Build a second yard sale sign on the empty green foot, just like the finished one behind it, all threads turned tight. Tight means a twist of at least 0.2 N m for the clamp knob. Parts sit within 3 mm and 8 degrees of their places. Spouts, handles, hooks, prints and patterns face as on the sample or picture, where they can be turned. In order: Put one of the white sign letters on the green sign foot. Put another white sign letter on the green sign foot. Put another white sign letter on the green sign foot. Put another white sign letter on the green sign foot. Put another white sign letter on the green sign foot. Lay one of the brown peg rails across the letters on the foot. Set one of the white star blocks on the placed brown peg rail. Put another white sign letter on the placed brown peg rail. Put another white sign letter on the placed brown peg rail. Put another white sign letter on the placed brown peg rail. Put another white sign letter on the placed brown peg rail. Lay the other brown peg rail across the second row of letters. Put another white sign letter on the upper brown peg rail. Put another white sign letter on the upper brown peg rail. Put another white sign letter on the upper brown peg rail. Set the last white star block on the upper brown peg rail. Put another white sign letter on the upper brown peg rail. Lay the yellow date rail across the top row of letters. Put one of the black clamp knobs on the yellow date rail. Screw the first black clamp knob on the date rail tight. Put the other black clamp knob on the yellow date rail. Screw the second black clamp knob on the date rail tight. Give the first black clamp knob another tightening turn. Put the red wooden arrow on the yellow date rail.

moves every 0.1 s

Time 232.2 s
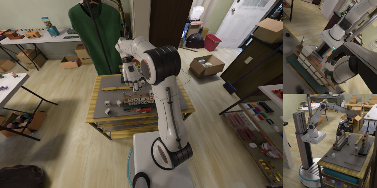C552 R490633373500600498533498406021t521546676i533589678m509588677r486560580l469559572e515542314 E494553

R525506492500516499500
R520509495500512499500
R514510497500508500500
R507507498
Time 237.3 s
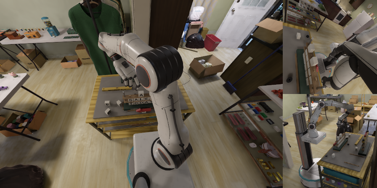C552 R481620367498600494581499442065t521523676i533609678m509610678r486557594l470555584e511537304 E494553

R488499493498482500500
R488500492499482501500
R488501492499482501500
R488501491499482501500
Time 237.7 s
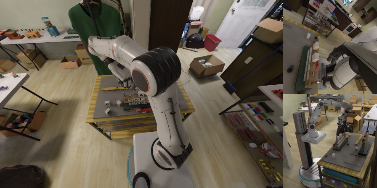C552 R476620364499600492593498463065t521523676i533609678m509610678r486557594l470555584e509537300 E494553

R488501491499482500500
R489501491499483500500
R489502491499483500500
R489502491498482500500
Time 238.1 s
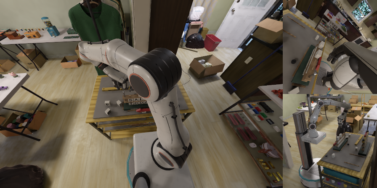C552 R470621360502599490600497494065t521523676i533609678m509610678r486557594l470555584e508535295 E494553

R488503490498482501500
R488503490499482501500
R489504490499482500500
R489504491499482500500
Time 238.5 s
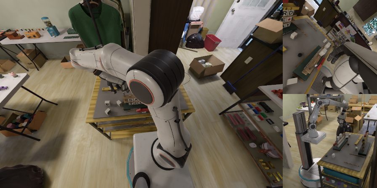C552 R464623356506599488598497522065t521523676i533609678m509610678r486557594l470555584e508534290 E494553

R489505492499483500500
R488505491499482500500
R488505491499482500500
R489505491499482500500
